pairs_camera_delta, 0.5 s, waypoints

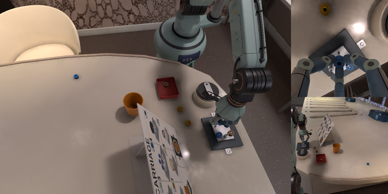R 286 91 710, -1 54 84, 85 -44 28, 16, tips 0 -17 146, 14 8 146, -13 7 146. Base. Camera 723, 1 -54 -84

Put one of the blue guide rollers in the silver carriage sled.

position x=+2 y=+11 z=+15 rotation rx=-0.2 ry=+0.2 rz=-0.4 grip=-15 thumb thumb_x=+0 thumb_y=+8 thumb_z=-4 index index_x=-10 index_y=-6 index_z=-6 middle middle_x=+10 middle_y=-6 middle_z=-6 | base forward=+0 left=+0 turn_left=+0.0
